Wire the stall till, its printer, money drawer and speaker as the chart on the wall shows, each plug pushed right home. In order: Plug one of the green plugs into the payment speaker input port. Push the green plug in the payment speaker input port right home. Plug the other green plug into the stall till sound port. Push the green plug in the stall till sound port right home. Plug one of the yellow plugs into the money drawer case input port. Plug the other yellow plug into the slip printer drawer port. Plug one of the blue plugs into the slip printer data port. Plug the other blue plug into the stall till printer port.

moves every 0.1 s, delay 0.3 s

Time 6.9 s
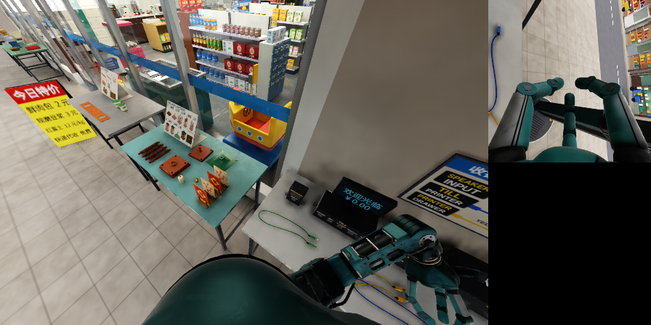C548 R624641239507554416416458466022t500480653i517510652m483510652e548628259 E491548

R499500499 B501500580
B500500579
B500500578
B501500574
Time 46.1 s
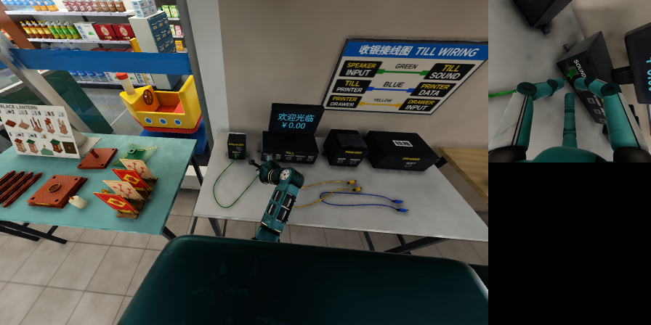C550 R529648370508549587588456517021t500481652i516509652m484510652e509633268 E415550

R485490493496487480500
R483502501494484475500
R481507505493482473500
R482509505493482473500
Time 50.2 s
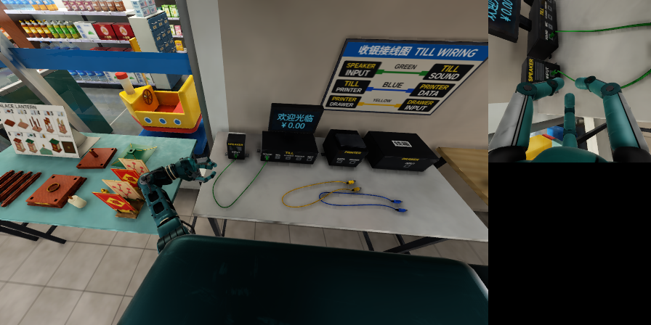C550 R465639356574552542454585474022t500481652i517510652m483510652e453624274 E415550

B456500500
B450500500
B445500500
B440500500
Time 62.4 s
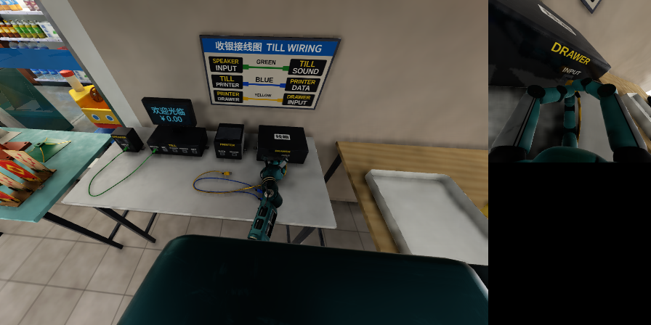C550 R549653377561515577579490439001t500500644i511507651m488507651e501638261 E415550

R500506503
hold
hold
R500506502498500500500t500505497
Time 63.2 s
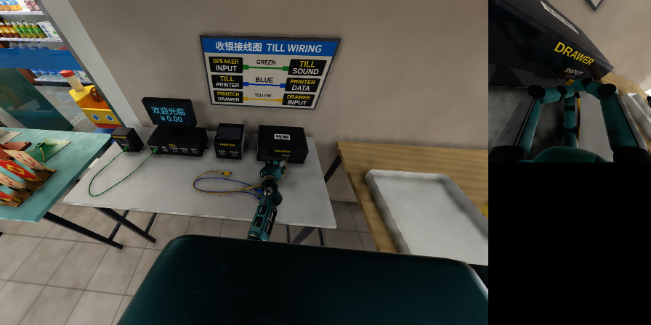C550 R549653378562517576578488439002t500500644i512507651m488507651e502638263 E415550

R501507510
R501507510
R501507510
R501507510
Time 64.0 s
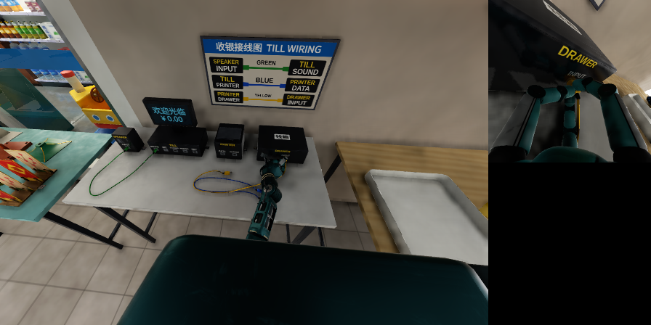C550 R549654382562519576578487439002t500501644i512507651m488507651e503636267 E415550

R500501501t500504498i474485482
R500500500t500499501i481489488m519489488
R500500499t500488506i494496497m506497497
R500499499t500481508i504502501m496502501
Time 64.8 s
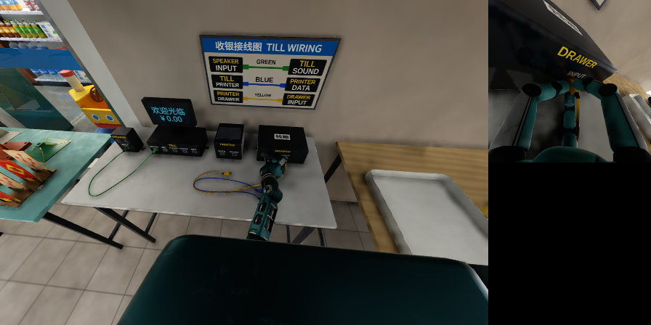C550 R549653379561520576579487440014t500486651i514508652m485508652e502637264 E415550

R487498481
R490498484
R493499489
R497500494m500500501
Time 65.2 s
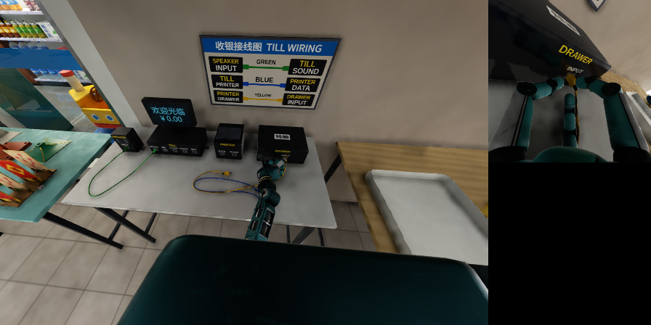C550 R544651374561520576579487440024t500480653i518510653m482510652e499640259 E415550

hold
hold
hold
R499488494505503504500m501500500
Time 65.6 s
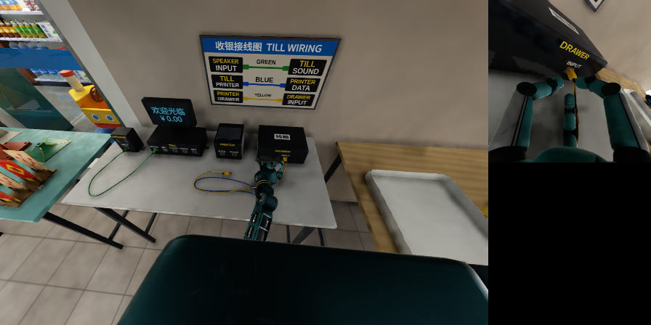C550 R542651370561520576579487440025t500480653i518510653m482511653e497642253 E415550

R498477488511506510500
R499482491517510514500
R501492498520513516500
R500499501518513514500
R499501502515512512500
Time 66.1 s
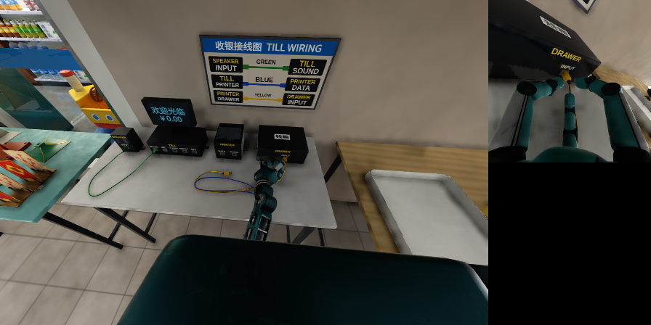C550 R542645367563519575577497436024t500480653i518510653m482510653e496643251 E415550

R498500502514511510500
R498499501513511509500
R497500500513511509500
R497500500514511510500
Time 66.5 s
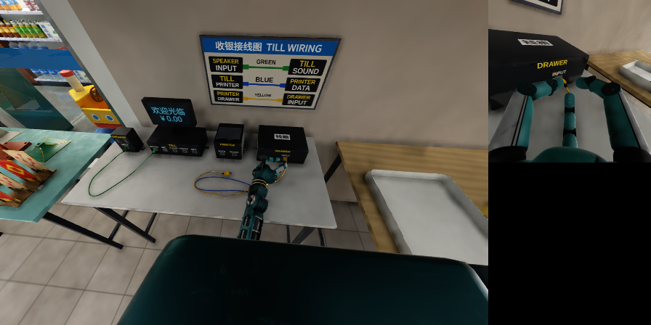C550 R542643366573514567561531427024t500480653i518510653m482510653e493643251 E415550

R497499500516514513500
R497498500518516517500
R497498499519517519500
R498498498519517520500
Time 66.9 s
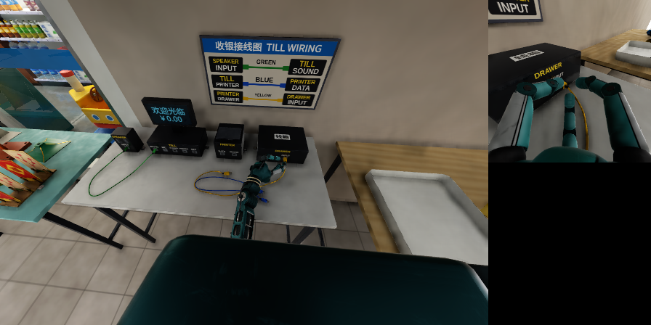C550 R541642367581513557542554427024t500480653i518510653m482510653e491642256 E415550

R497497498518518521500
R496497497518518521500
R495496497518518520500
R495496497517518520500
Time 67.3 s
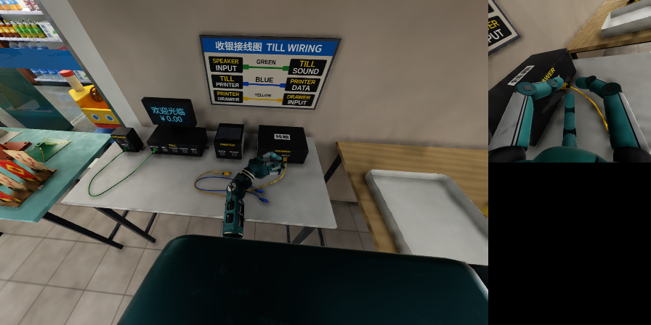C550 R540641366588523541507580440024t500480653i518510653m482510653e488638266 E415550

R496496497515517518500
R497498498513514515500
R498499499509510511500
R499499499505506507500
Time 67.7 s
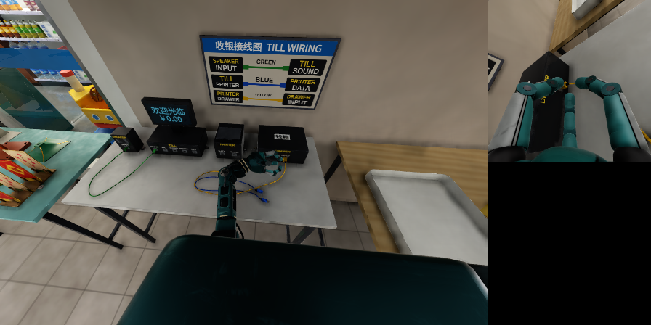C550 R538640364587541526468589467024t500480653i518510653m482510653e485631277 E415550

R499500499502503503500
hold
hold
hold
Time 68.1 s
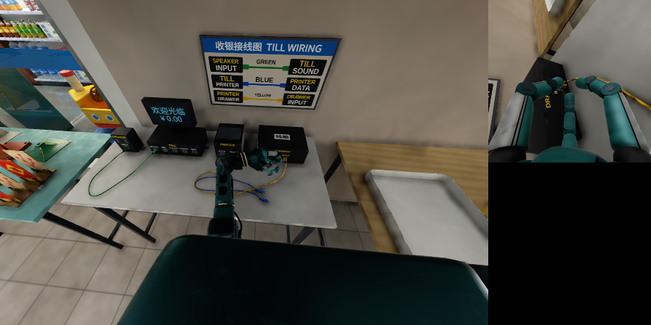C550 R537639363583553520449585487024t500480653i518510653m482510653e484626283 E415550

B503500500
B511500500
B522500500
B534500500
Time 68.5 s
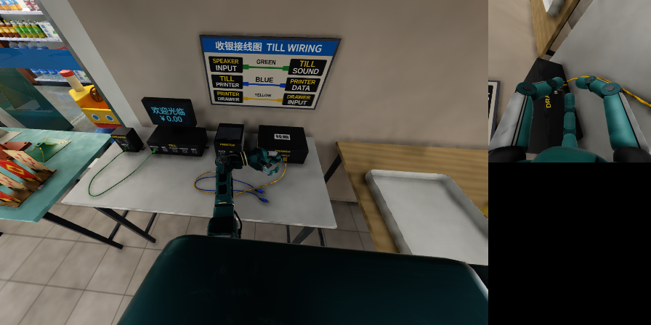C550 R537639363583553519448585488024t500480653i518510653m482510653e484625284 E415550

B544500500
B553500501
B559500501
B563500500
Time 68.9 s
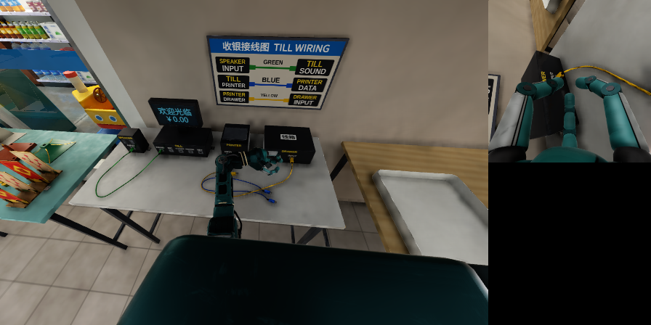C550 R536639363582553519448585487024t500480653i518510653m482510653e485625284 E415550

B565500500
B564500500
B561500501
B556500501
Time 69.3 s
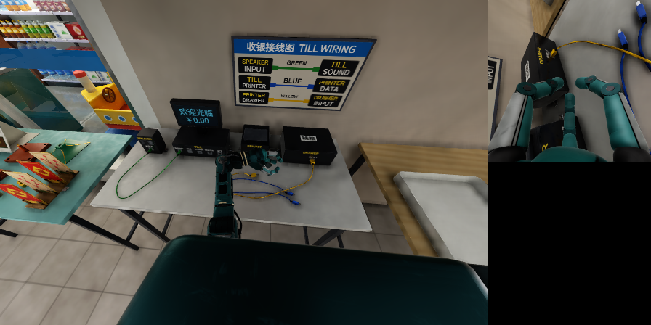C550 R537639363583553519448585487024t500480653i518510653m482510653e487625284 E415550

B549500500
R502501500 B540500500
B530500500
B519500500
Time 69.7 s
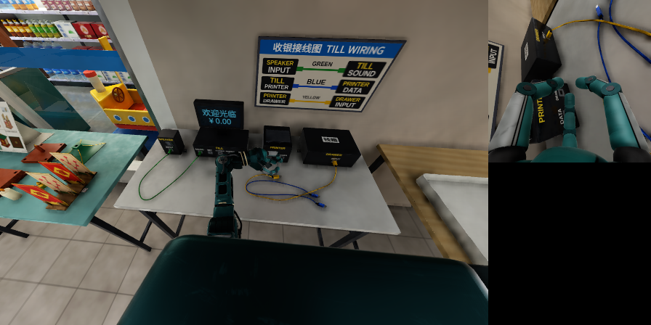C550 R537639363583553519449585487024t500480653i518510653m482510653e487625283 E415550

hold
hold
R504503499 B500500500
R511512497500502500500
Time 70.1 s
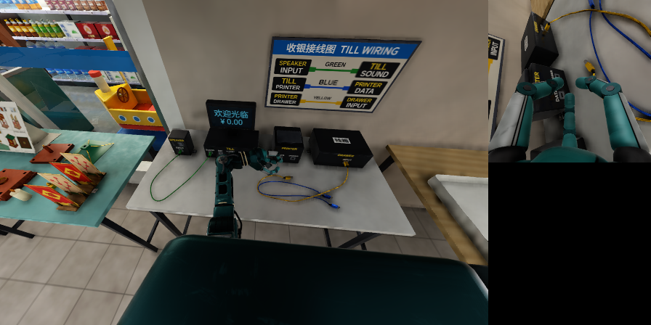C550 R537639363583553519449585487024t500480653i518510653m482510653e485625284 E415550

R517522495500505500500
R522527493500506500500
R524528493500506500500
R521525494501505501500
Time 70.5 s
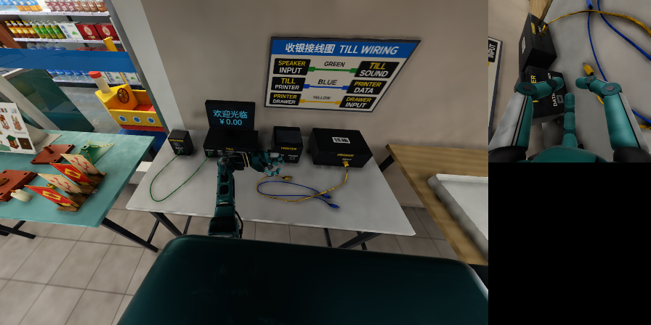C550 R540642362583553517448585489024t500480653i518510653m482510653e484625284 E415550

R515521496501504501500
R509516498500502500500
R505513500t500502500i498499500m502499500
R503509500t500504498i495497498m505497497
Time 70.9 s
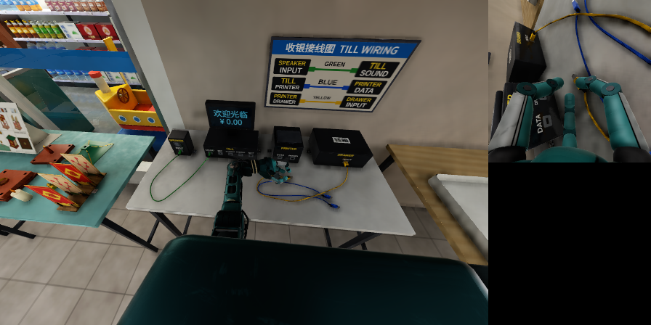C550 R549653359584553511447585494024t500480653i518510653m482510653e488622287 E415550

R501505500t500503500i498499500m503498500
R500504500t500503499i497498499m504498499
Rt500508497i490494495m510494495
R500503500t500515493i482489489m519489489
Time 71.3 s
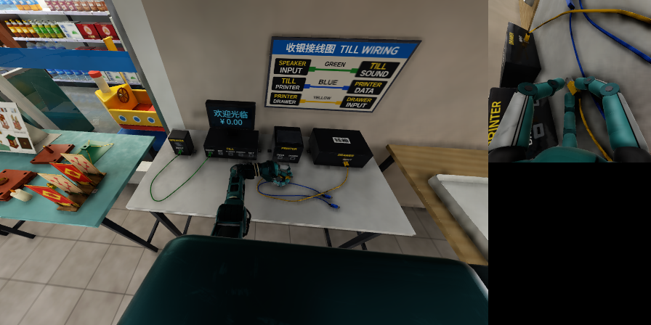C550 R551658359584553510447585494018t500482652i515509652m485508652e490618291 E415550

Rt500510495i485492491m515491491
R500503501t500511494i479488486m521488486
Rt500509495i476486483m524486483
Ri475486483m525486482
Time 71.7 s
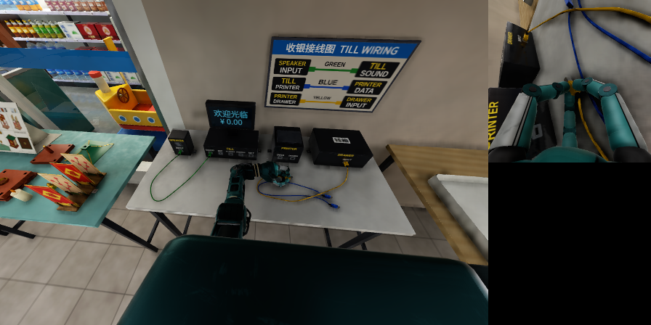C550 R552659359584553510447585494006t500494647i512507651m488507651e490618291 E415550

R500502500
R500499500m525485482
R500496500
R500490500i475485482
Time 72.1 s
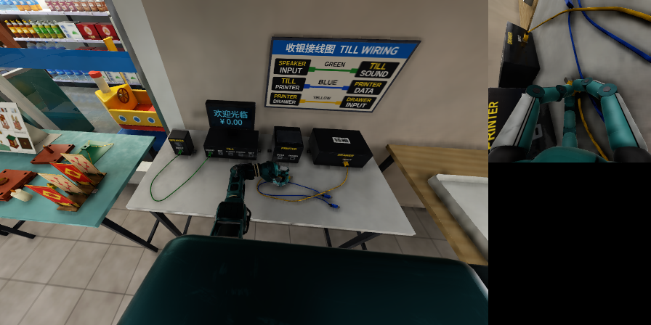C550 R551659359584553510447585494002t500499645i512507651m489506651e490617292 E415550

R500485500
R500486500
R500490500
R500496500
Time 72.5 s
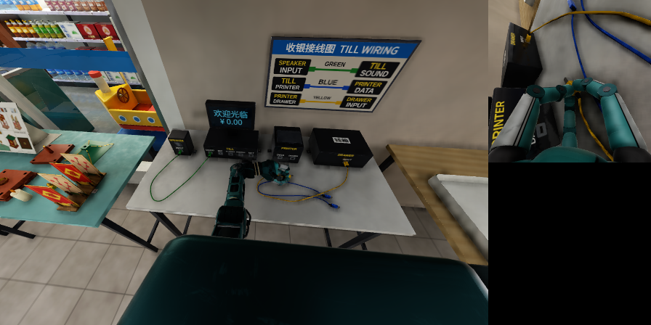C550 R551655359584553510447585494002t500499645i512507651m489506651e490619290 E415550

hold
hold
R501494502493493494500
R503487503485486489500
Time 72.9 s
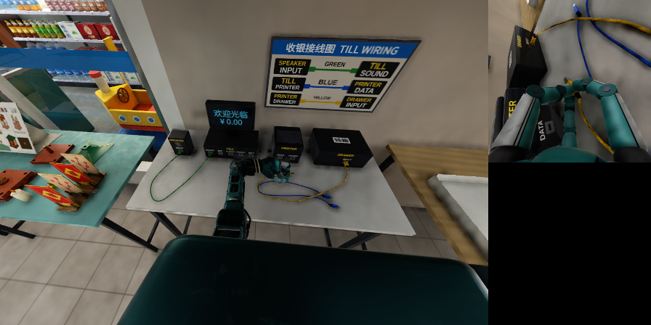C550 R551652359584553510447585494002t500499645i512507651m489506651e490621288 E415550

R504489503480483485500
R504494505479481484500
R504497506478480483500
R504497505478480482500
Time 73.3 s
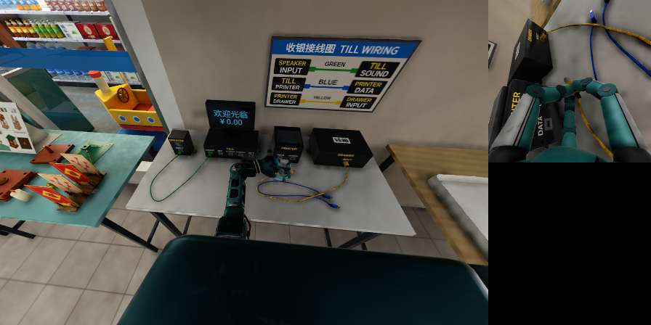C550 R552648360588546514458587475002t500499645i512507651m489506651e490625284 E415550

R503498504478480482500
R503499504478481482500
R504499503479481482500
R505500503480481483500
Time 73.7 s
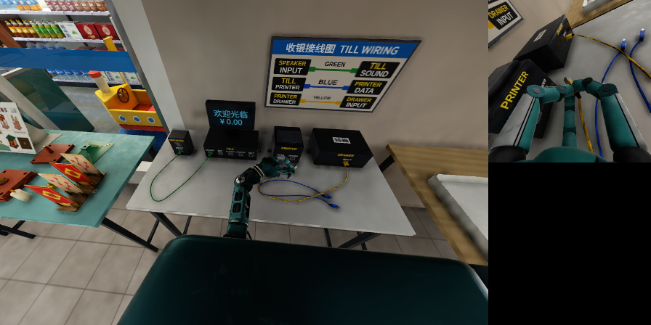C550 R554645363592530527493578438002t500499645i512507651m489506651e492634273 E415550

R505502502483482486500
R504502501486485489500
R504502500487487491500
R503502501489488491500
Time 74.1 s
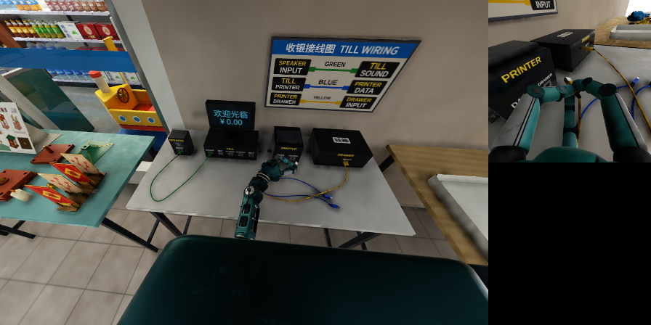C550 R556644365588518545530553421002t500499645i512507651m489506651e495639262 E415550

R503503500490488491500
R502504500490488491500
R502506499488487489500
R503510499486486488500
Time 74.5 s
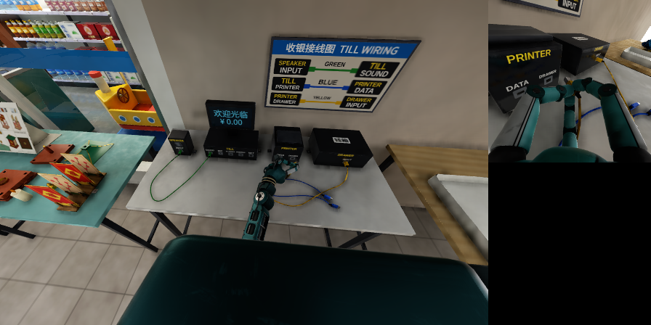C550 R557645365580515558552531420002t500499645i512507651m489506651e497641256 E415550

R503512501486486487500
R502513504487487488500
R501513508491491492500
R502510510495496496500
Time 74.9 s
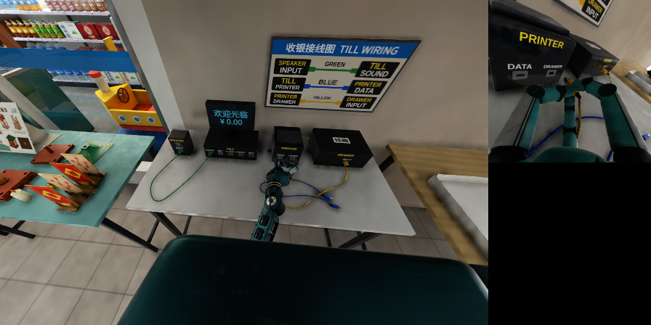C550 R558648366570514570570506429002t500499645i512507651m489506651e500642254 E415550

R501506507
R500503502500499500500
R499501500
hold
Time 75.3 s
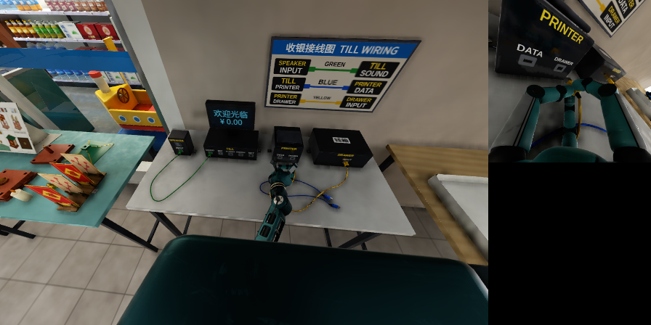C550 R558652369563516576577491437002t500499645i512507651m489506651e503640256 E415550

R500501500
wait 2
R500500505500501499500
R499500511
R498500514499501499500
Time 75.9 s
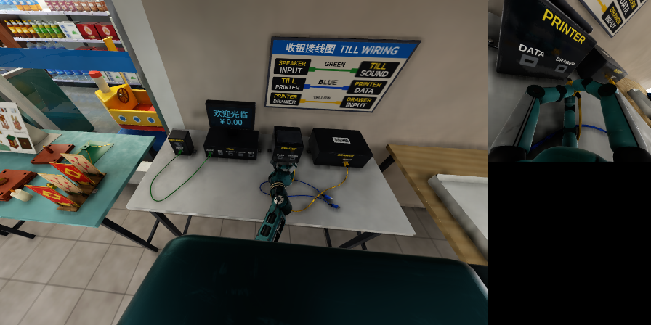C550 R558652369563516576578491438002t500499645i512507651m489506651e503640257 E415550

R498500514499502499500
R500502510
R502503505
R504503502
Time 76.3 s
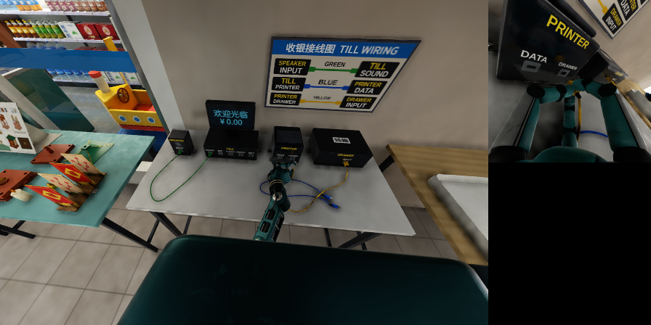C550 R558652373564515575577489437002t500499645i512507651m489506651e504638260 E415550

R503503501
R502502503
R501501505
R500502504
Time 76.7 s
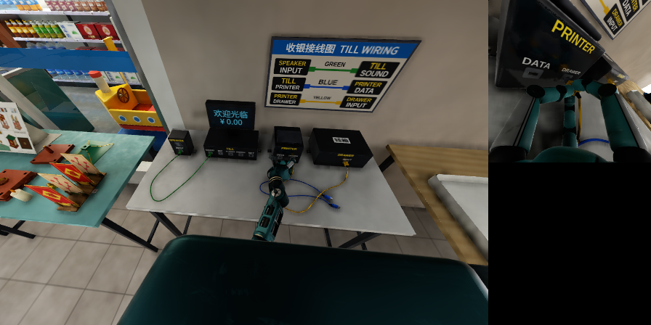C550 R558652376565515575576489436002t500499645i512507651m489506651e505637263 E415550

R500504503499500500500
R501506504497500500500
R501507504
R500506503498499501500
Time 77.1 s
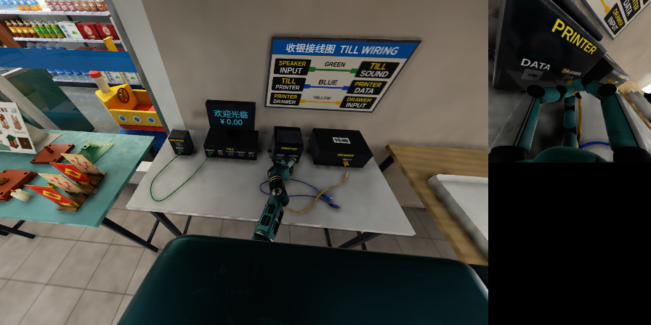C550 R559653377565515574576489436002t500499645i512507651m489506651e506636264 E415550

hold
hold
R501507503497500500500
R501509504496500500500
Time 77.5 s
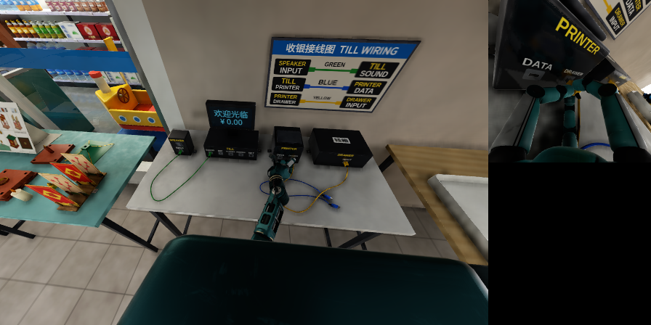C550 R559653378565516574576487436002t500499645i512507651m489506651e506636266 E415550

R500509505497500501500
R501508507
R501508509
R501507510t500506497
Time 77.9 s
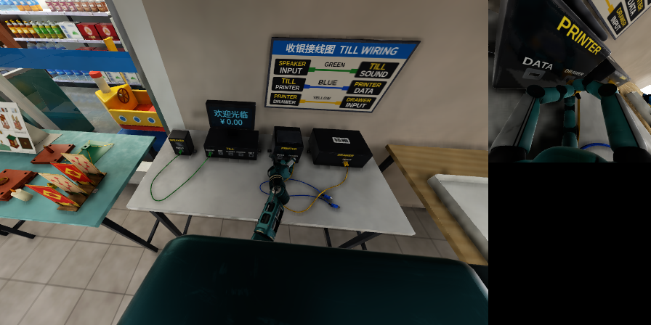C550 R559654379565517574576486436002t500499645i513507651m489506651e506635266 E415550

R502507510
R501507509
R502507510
R502507511
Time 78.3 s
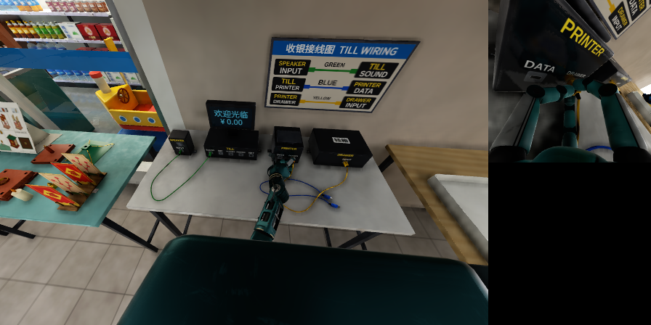C550 R559654381565518574576486436002t500500645i513507651m489506651e507634268 E415550

hold
hold
R501504506
R500501502t500504497i474485482
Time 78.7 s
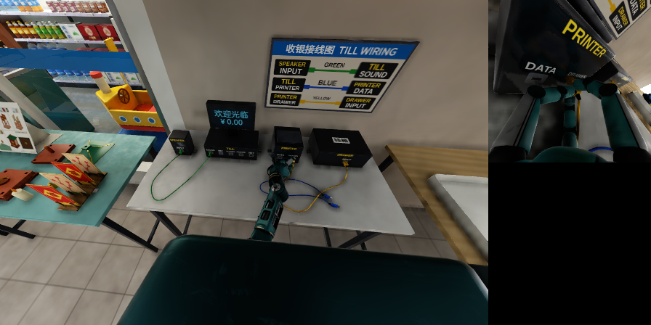C550 R559654382566518573575486436002t500500644i513508651m489506651e507634270 E415550

R500500500t500499500i480489488m518489488
R500500500t500489505i493496497m505497497
R500500499t500481508i503502501m495503501
R499499499t500482507i505503502m494503501
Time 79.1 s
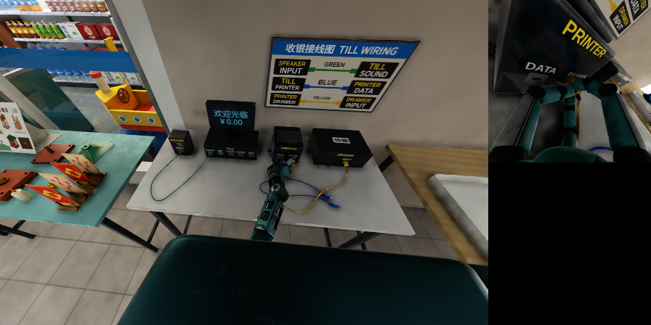C550 R559654380565519573576486436002t500500645i513507651m489506651e506634268 E415550

R495498494t500490503m495503500
R489497489t500493502m496502500
R487498484t500496501
R486498482t500499500m500500501
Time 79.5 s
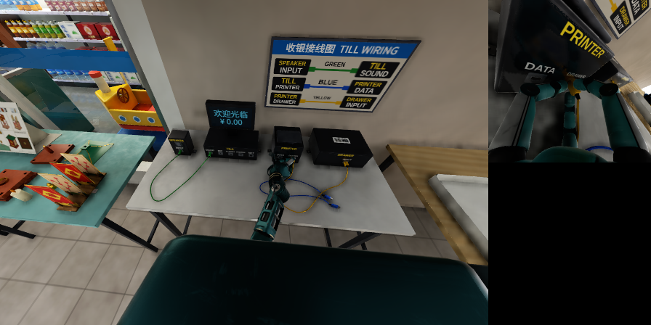C550 R559653379565519574576486437016t500486650i515509652m485509652e506635266 E415550

R489498484t500501500m501499500
R493499489
R497501494
R499501498i499500500
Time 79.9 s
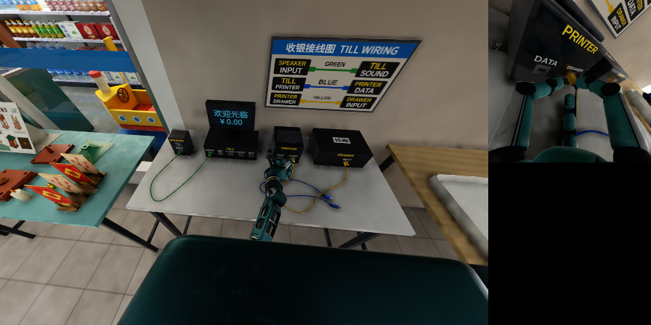C550 R553652373565520574576486437025t500479652i518510653m481511653e502639259 E415550

hold
hold
R502490492503502502500
R505479485507505504500
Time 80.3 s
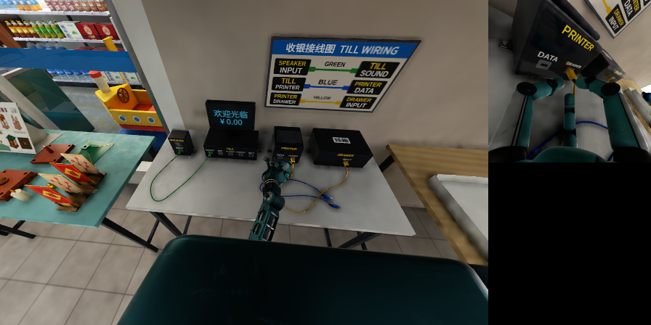C550 R551651370565519574576486437023t500480652i517510653m482510652e500641256 E415550

R509481485512510508500
R513490488516513510500
R514496492516514510500
R514499493515514509500
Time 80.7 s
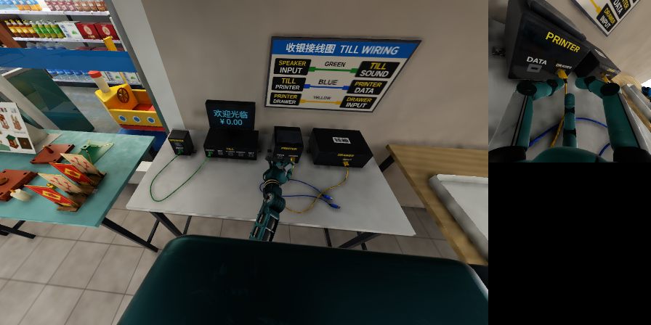C550 R553645366568517571573494432023t500480652i517510653m482510652e499642254 E415550

R512499494513512507500
R509499495511511505500
R508499495511511505500
R509500495512512506500
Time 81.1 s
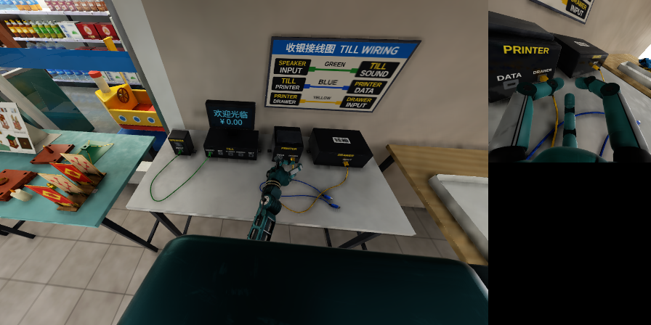C550 R559643362579513560557521420023t500480652i517510653m482510652e498642252 E415550

R509500495513512506500
R509500494514513507500
R511500492517515509500
R513501489519518510500
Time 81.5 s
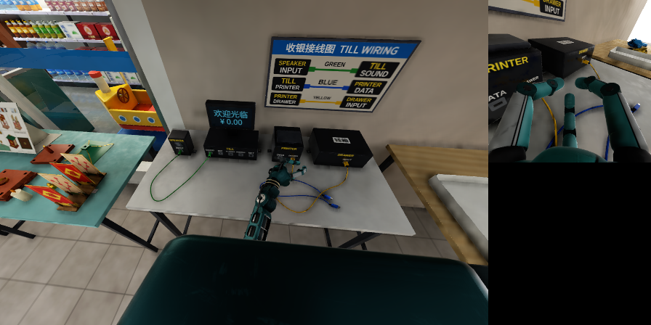C550 R564642359587511547540539417023t500480652i517510653m482510652e497642255 E415550

R515503486521520512500
R517505484521521513500
R518507483521521513500
R517509482522521513500
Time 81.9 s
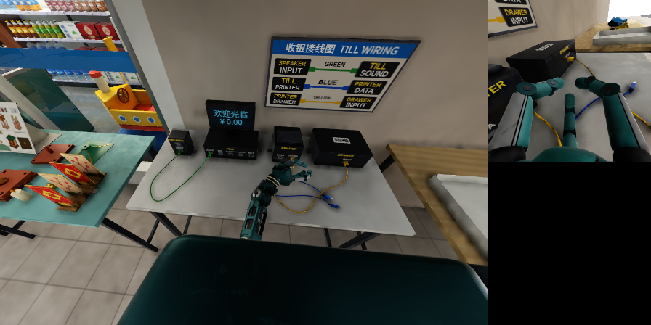C550 R569642354595513529513565425023t500480652i517510653m482510652e497639261 E415550

R515511481522522513500
R514512481522522512500
R513512481522523511500
R513512481521523511500
